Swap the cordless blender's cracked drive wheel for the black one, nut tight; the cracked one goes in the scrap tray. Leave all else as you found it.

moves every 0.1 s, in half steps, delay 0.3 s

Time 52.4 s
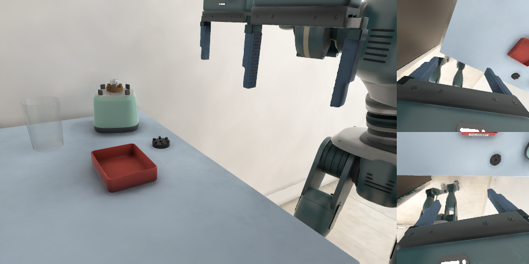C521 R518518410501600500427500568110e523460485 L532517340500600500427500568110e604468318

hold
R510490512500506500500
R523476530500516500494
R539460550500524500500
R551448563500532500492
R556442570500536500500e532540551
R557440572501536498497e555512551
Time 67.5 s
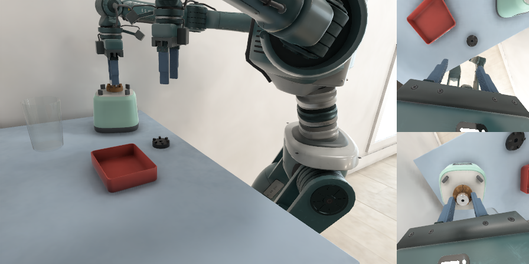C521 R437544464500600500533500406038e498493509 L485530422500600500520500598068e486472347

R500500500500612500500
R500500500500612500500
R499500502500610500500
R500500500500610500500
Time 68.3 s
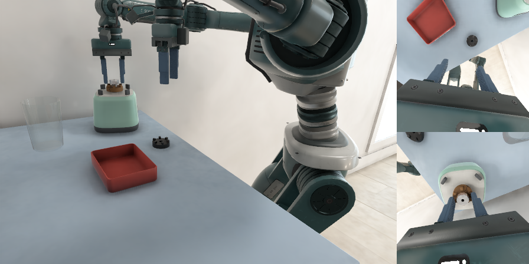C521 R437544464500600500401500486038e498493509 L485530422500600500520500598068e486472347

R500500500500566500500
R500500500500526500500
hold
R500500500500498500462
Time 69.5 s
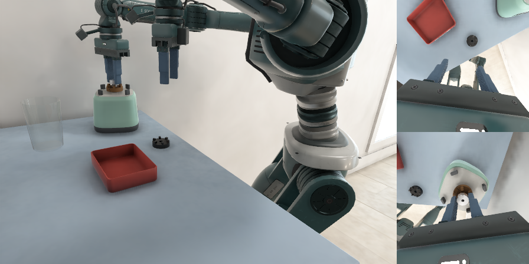C521 R437544464500600500418500557027e498493509 L485530422500600500520500598068e486472347

R500500500498388499500
R500500500500386500500
R500500500500388500500
R500500500501390498500
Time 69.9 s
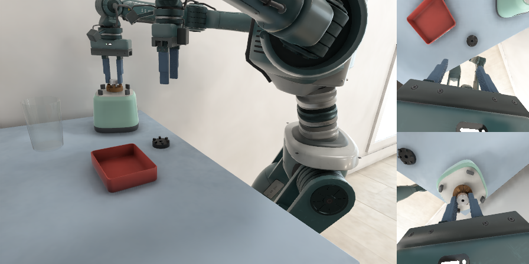C521 R437544464500600500400500493027e498493509 L485530422500600500520500598068e486472347

R500500500501388498500
R500500500500388500500
R500500500500388500500
R500500500501388498500
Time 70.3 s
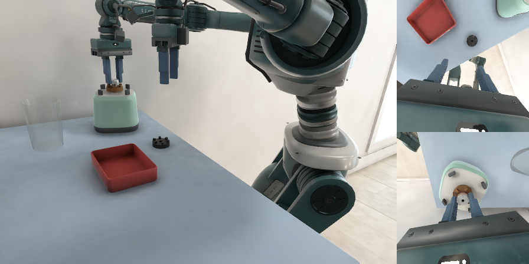C521 R437544464500600500438500421027e498493509 L485530422500600500520500598068e486472347

R500500500501388498500
R500500500500388500500
R500500500500388500500
R500500500500388500500
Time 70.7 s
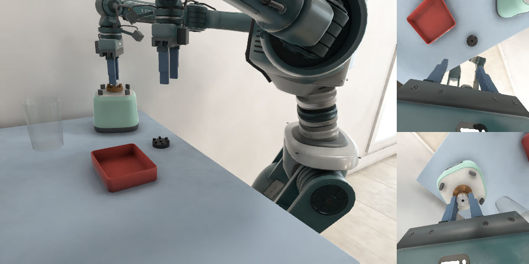C521 R437544464500600500517500401027e498493509 L485530422500600500520500598068e486472347

R500500500498388499500
R500500500498388499500
R500500500500388500500
R499500502501390498500
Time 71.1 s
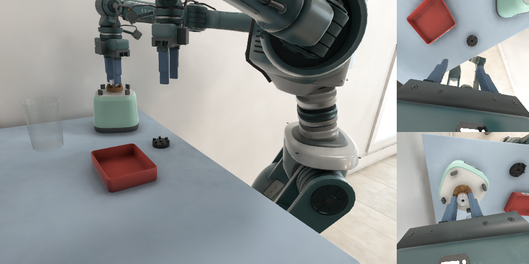C521 R437544464499600500584500446027e498493509 L485530422500600500520500598068e486472347

R499500502501390498500
R499500502500388500500
R499500502498388499500
R500500500501388498500
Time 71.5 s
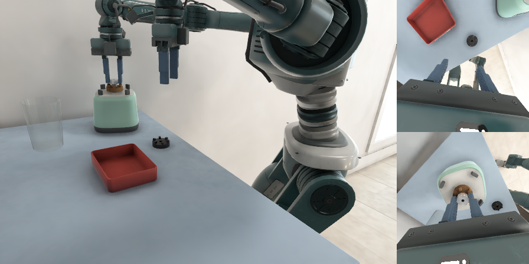C521 R437544464500600500597500526027e498493509 L485530422500600500520500598068e486472347

R499500502500388500500
R499500502500388500500
R499498502500390500500
R499498502500396500500
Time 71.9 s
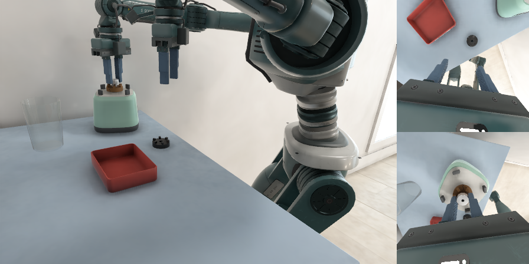C521 R437544464500600500546500589027e498493509 L485530422500600500520500598068e486472347

R500500500500434500500
R500500500500476500512
hold
hold
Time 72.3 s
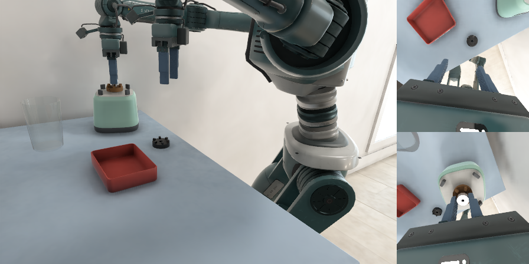C521 R437544464500600500461500592027e498493509 L485530422500600500520500598068e486472347

hold
hold
hold
R500500500
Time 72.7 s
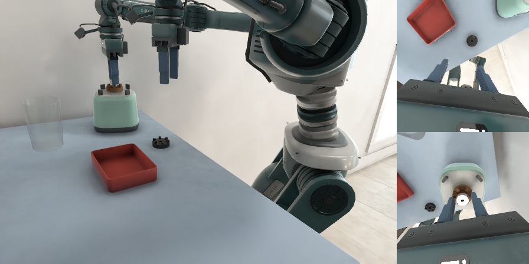C521 R437544464500600500457500591039e498493509 L484530422500600500520500598068e486472347

R500500500500506500500
R500500500500546500500
R500500500500588500500
R500500500500606500500
R500500500500610500500
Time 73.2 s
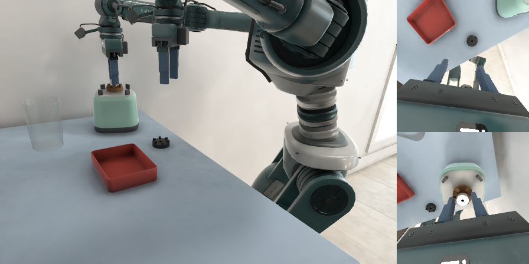C521 R437544464500600500463500593039e498493509 L485530422500600500520500598068e486472347

R500500500500612500500
R500500500500612500500
R500500500500612500500
R500500500502612501500
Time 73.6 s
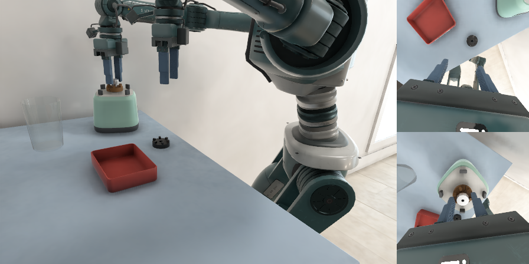C521 R437544464500600500540500592039e498493509 L485530422500600500520500598068e486472347

R500500500502612501500
R500498500500612500500
R500500500500612500500
R499500502500610500500
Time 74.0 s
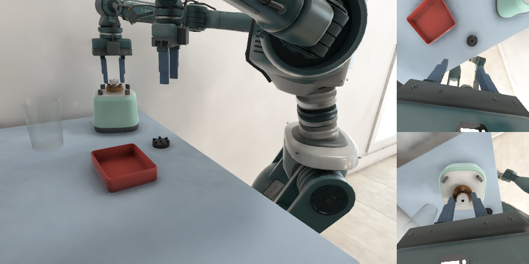C521 R437544464500600500595500532039e498493509 L485530422500600500520500598068e486472347

R500500500500610500500
R500500500500612500500
R500500500500612500500
R500500500502612501500
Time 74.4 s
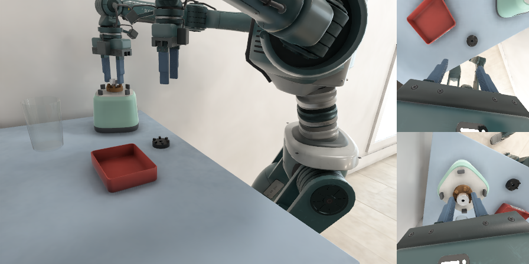C521 R437544464500600500588500452039e498493509 L485530422500600500520500598068e486472347

R500500500502610501500
R500500500500612500500
R500500500500612500500
R500500500500610500500
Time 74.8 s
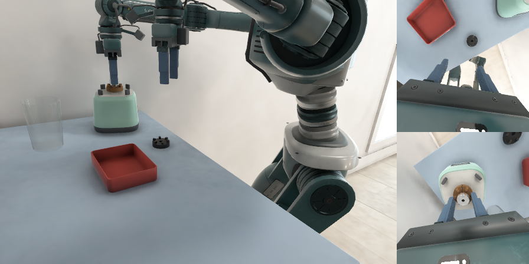C521 R437544464500600500524500403039e498492509 L485530422500600500520500598068e486472347

R500500500502612501500
R500500500502612501500
R500500500500612500500
R500500500500612500500e497508496
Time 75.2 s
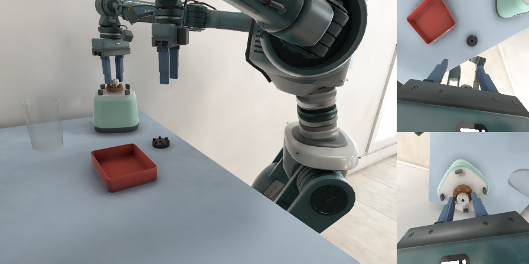C521 R437544464500600500436500423039e498492509 L485530422500600500520500598068e486472347

R500500500500612500500
R500500500500612500500
R500500500500612500500
R500500500500602500500
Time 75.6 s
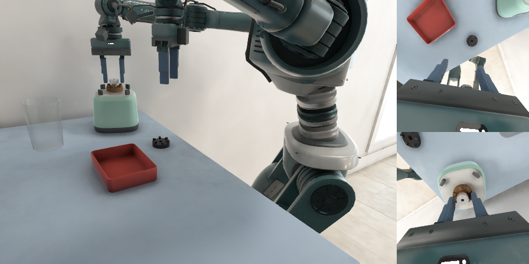C521 R437543464500600500400500496039e498493509 L484530422500600500520500598068e486472347

R500500500500564500500
R500500500500524500500
hold
R500500500500500500462
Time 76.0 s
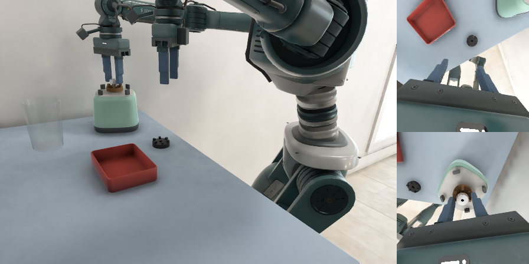C521 R437543464500600500419500558039e498493509 L485530422500600500520500598068e486472347

hold
hold
hold
R500500500500492500500
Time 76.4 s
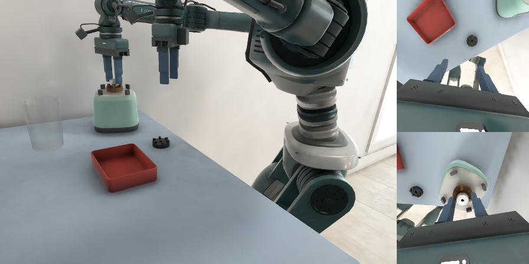C521 R437543464500600500422500562033e498493509 L485530422500600500520500598068e486472347

R500500500500454500500
R500500500500412500500
R500500500500392500500
R500500500500388500500
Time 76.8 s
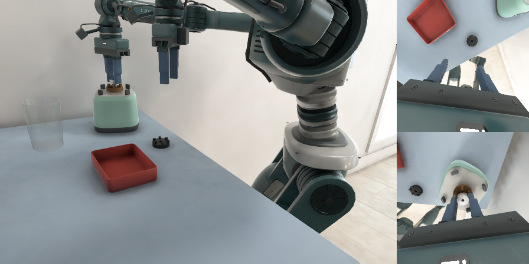C521 R437543464500600500418500557027e498493509 L485530422500600500520500598068e486472347

R500500500500388500500
R500500500500388500500
R500500500500390500500
R500500500498390499500
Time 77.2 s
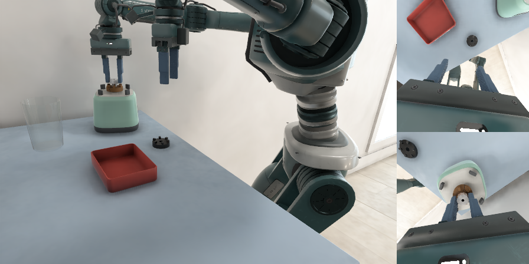C521 R437543464500600500402500481027e498493509 L485530422500600500520500598068e486472347

R500500500498388499500
R500500500500388500500
R500500500500390500500
R500500500500388500500
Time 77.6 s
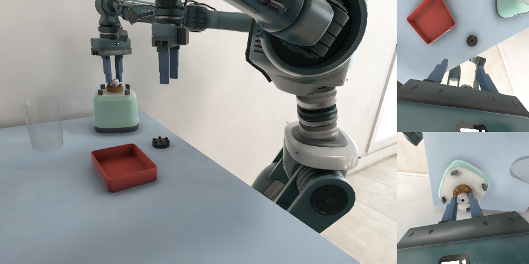C521 R437543464500600500447500415027e498493509 L485530422500600500520500598068e486472347

R500500500500388500500
R500500500500388500500
R500500500500388500500
R500500500501388498500
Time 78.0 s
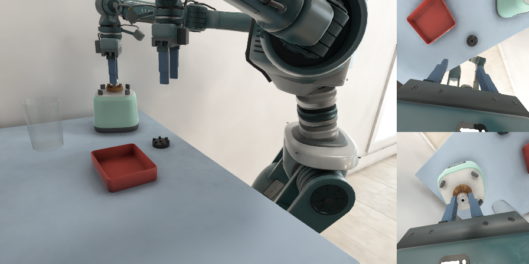C521 R437543464499600500527500404027e498493509 L485530422500600500520500598068e486472347

R500500500501388498500
R500500500498388499500
R499500502498388499500
R499500502498388499500
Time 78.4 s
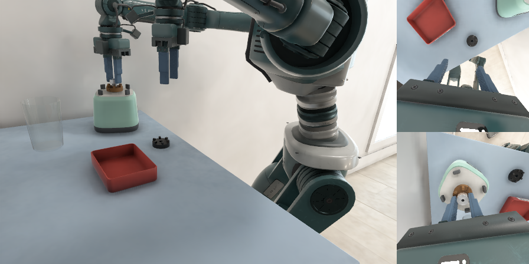C521 R437543464500600500589500455027e498493509 L485530422500600500520500598068e486472347

R499500502501388498500
R499500502501388498500
R499500502500390500500
R499500502501390498500
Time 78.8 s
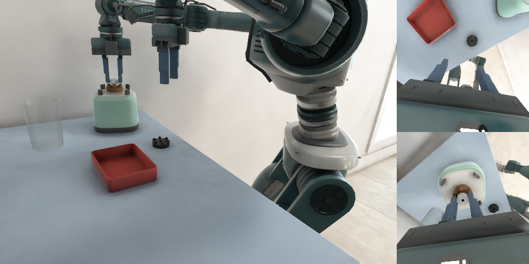C521 R437543464500600499593500536027e498493509 L485530422500600500520500598068e486472347

R499500502501388498500
R499500502500388500500
R499500502500388500500
R499500502500396500500
